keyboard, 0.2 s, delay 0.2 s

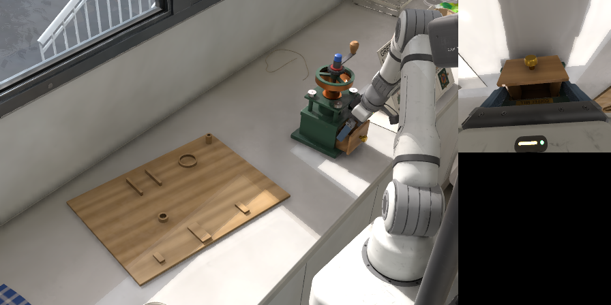R 402 1155 1532, -30 93 23, -63 -1 -78, 110. Base. Camera 1233, 1 64 77, 100 -2 0

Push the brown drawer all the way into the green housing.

> d4 r14 s4
